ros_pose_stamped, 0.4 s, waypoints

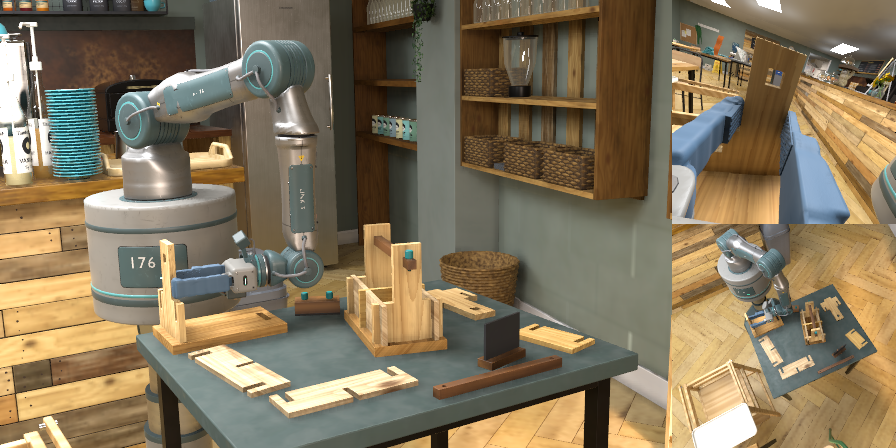R 398 78 110, 28 -96 0, -96 -28 -1, 49. Base. Camera 1812 314 481, -98 5 -19, 6 100 -3
pose: {position: {x: 0.3983, y: 0.0777, z: 0.1096}, orientation: {x: 0.564, y: -0.426, z: 0.567, w: 0.423}}
gripper: {position: 0.0489}
base: {forward: 0.0000, left: 0.0000, turn_left: 0.000}

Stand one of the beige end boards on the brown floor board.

pose: {position: {x: 0.3975, y: 0.0768, z: 0.1081}, orientation: {x: 0.568, y: -0.426, z: 0.565, w: 0.420}}
gripper: {position: 0.0631}
base: {forward: 0.0003, left: -0.0004, turn_left: 0.000}
